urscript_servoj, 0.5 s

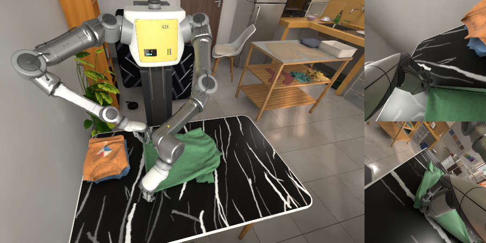R joints 61 64 -111 116 2 -3 38, 459 -141 758, 17 13 -98, 1 99 13, 0, tips 17 44 134, 26 57 136, 7 54 135, -11 55 131. L joints 63 5 -66 49 59 -37 3, 751 -141 756, 4 -7 -100, -61 79 -8, 0, tips 20 -56 130, 29 -58 137, 5 -45 130, -11 -54 132. Torso joints 716. Base. Camera 1094 -113 1461, -71 20 -67, 23 97 4
servoj([1.0592, 1.1118, -1.9381, 2.0317, 0.0433, -0.0563, 0.6604]) # right
rq_move(255) # right
set_thumb([0.017, 0.044, 0.134]) # right
set_index([0.026, 0.057, 0.136]) # right
set_middle([0.007, 0.054, 0.135]) # right
set_ring([-0.011, 0.055, 0.131]) # right
servoj([1.0950, 0.0820, -1.1594, 0.8584, 1.0335, -0.6396, 0.0513]) # left
rq_move(255) # left
set_thumb([0.020, -0.056, 0.130]) # left
set_index([0.029, -0.058, 0.137]) # left
set_middle([0.005, -0.045, 0.130]) # left
set_ring([-0.011, -0.054, 0.132]) # left
set_torso([0.716])
set_base([0.000, 0.000, 0.0000])

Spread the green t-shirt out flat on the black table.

rq_move(188) # right
set_thumb([0.015, 0.029, 0.135]) # right
set_index([0.025, 0.073, 0.135]) # right
set_middle([0.006, 0.072, 0.136]) # right
set_ring([-0.011, 0.072, 0.131]) # right
rq_move(159) # left
set_thumb([0.014, -0.020, 0.135]) # left
set_index([0.025, -0.072, 0.136]) # left
set_middle([0.007, -0.079, 0.136]) # left
set_ring([-0.011, -0.072, 0.132]) # left
set_base([0.000, 0.000, -0.0002])
